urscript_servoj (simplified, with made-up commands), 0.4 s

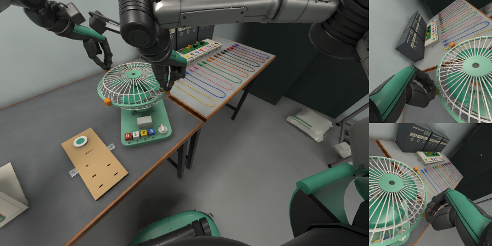R joints 122 32 -101 112 74 -100 114, 495 -88 199, 1 0 -100, 79 -61 0, 0, tips 15 42 122, 23 53 124, 6 53 123, -10 40 64, -21 39 58. L joints 106 32 -86 71 92 -61 1, 664 94 199, 0 0 -100, -79 62 0, 0, tips 15 -42 122, 23 -53 124, 6 -54 124, -10 -40 64, -21 -39 58. Torso joints 205. Base. Camera 152 -26 447, 59 -23 -77, -30 -95 5
right: servoj([2.1363, 0.5525, -1.7564, 1.9524, 1.2984, -1.7493, 1.9894])
right: rq_move(255)
right: set_thumb([0.015, 0.042, 0.122])
right: set_index([0.023, 0.053, 0.124])
right: set_middle([0.006, 0.053, 0.123])
right: set_ring([-0.010, 0.040, 0.064])
right: set_little([-0.021, 0.039, 0.058])
left: servoj([1.8434, 0.5633, -1.5095, 1.2360, 1.6062, -1.0570, 0.0130])
left: rq_move(255)
left: set_thumb([0.015, -0.042, 0.122])
left: set_index([0.023, -0.053, 0.124])
left: set_middle([0.006, -0.054, 0.124])
left: set_ring([-0.010, -0.040, 0.064])
left: set_little([-0.021, -0.039, 0.058])
set_torso([0.205])
set_base([0.000, 0.000, 0.0000])

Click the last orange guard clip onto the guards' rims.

right: servoj([2.0992, 0.5589, -1.7856, 1.9542, 1.2631, -1.7218, 1.9966])
right: rq_move(239)
right: set_thumb([0.015, 0.037, 0.125])
right: set_index([0.024, 0.057, 0.126])
right: set_middle([0.007, 0.058, 0.126])
right: set_ring([-0.010, 0.040, 0.066])
right: set_little([-0.021, 0.039, 0.059])
left: servoj([1.8055, 0.5583, -1.5191, 1.2141, 1.5993, -1.0297, -0.0095])
left: rq_move(237)
left: set_thumb([0.015, -0.037, 0.124])
left: set_index([0.024, -0.058, 0.126])
left: set_middle([0.007, -0.058, 0.126])
left: set_ring([-0.010, -0.040, 0.065])
left: set_little([-0.021, -0.039, 0.059])
set_base([0.000, 0.000, -0.0001])
